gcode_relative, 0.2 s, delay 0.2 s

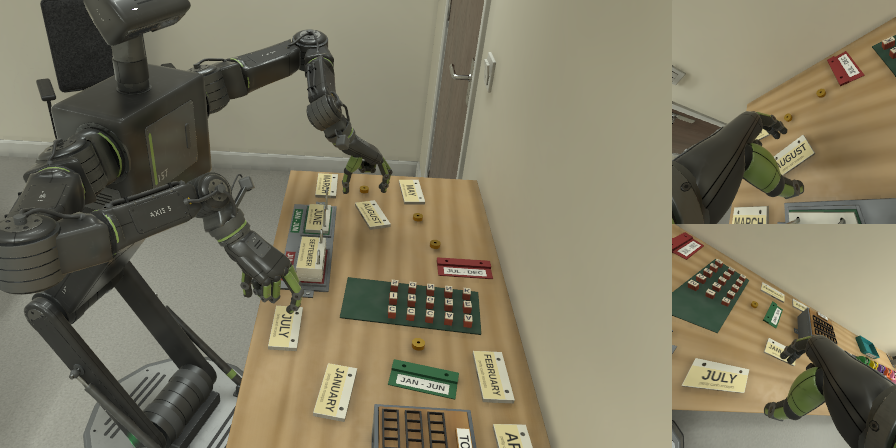R 417 -195 146, -1 1 -100, 100 0 -1, 72, tips 15 3 125, 24 90 126, 7 90 125, -10 40 66, -22 39 59. L 421 300 115, -1 0 -100, -81 -58 1, 77, tips 15 -1 124, 24 -92 125, 6 -93 125, -10 -40 66, -22 -40 59. Base. Camera 830 -966 880, -30 78 -55, 93 37 3

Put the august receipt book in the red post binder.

T1 G91 G1 X0.0 Y0.0 Z0.0 A0.0 B0.0 C0.0 S72.5
T2 G91 G1 X2.5 Y11.2 Z-30.6 A-0.1 B-0.1 C0.5 S77.1
